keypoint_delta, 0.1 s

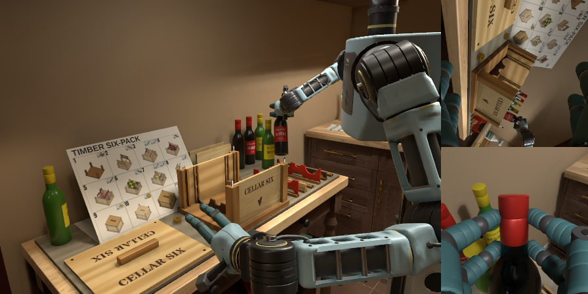R 262 252 1444, -1 34 94, 100 5 -1, 20, tips 18 -19 129, 19 18 130, -19 18 131, -19 -19 131. L -25 361 584, -41 32 86, -48 -87 10, 112, tips 19 66 131, 19 -66 131, -19 -66 131, -19 66 131. Base. Camera 533, -1 27 96, 100 3 0

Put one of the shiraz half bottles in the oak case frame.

R443461450522568464491574455t500523489i500464478m500464478r500537478 L500500499501500500501500500 B500500500
